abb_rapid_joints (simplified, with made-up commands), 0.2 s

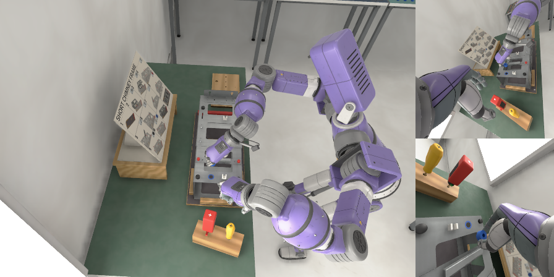R joints 124 10 -90 90 59 -73 36, 569 91 205, 22 -25 -94, 73 68 -1, 10, tips 15 29 124, 15 64 126, 6 45 63, -11 43 56. L joints 137 66 -70 79 110 -95 -26, 498 353 393, 0 0 -100, -68 73 0, 60, tips 15 -9 124, 24 -84 125, 6 -84 125, -10 -40 66. Torso joints 406. Base. Camera 580 769 1211, 1 -62 -78, -100 -5 3
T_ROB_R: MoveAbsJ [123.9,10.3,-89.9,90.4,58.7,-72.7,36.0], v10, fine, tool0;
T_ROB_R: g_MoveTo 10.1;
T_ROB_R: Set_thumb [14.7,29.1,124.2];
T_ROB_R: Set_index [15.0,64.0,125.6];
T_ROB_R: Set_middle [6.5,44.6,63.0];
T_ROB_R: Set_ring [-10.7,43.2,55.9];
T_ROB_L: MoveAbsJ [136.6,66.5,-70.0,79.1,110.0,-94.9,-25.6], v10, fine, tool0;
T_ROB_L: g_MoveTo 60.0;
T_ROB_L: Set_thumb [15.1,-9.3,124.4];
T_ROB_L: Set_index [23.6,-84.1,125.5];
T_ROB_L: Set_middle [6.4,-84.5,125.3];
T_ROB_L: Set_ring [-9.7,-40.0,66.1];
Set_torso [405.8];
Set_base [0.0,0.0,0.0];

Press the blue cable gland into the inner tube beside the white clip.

T_ROB_R: MoveAbsJ [122.1,5.4,-90.8,85.8,57.0,-70.7,35.7], v200, fine, tool0;
T_ROB_R: g_MoveTo 0.0;
T_ROB_R: Set_thumb [16.2,44.8,119.4];
T_ROB_R: Set_index [17.2,48.9,121.0];
T_ROB_R: Set_middle [6.4,44.6,62.9];
T_ROB_R: Set_ring [-10.8,43.3,56.0];
T_ROB_L: MoveAbsJ [136.4,66.6,-70.0,79.2,110.0,-94.7,-25.5], v10, fine, tool0;
T_ROB_L: g_MoveTo 60.3;
T_ROB_L: Set_index [23.6,-83.9,125.5];
T_ROB_L: Set_middle [6.3,-84.6,125.4];
T_ROB_L: Set_ring [-9.7,-40.0,66.2];
Set_base [0.1,0.0,0.0];
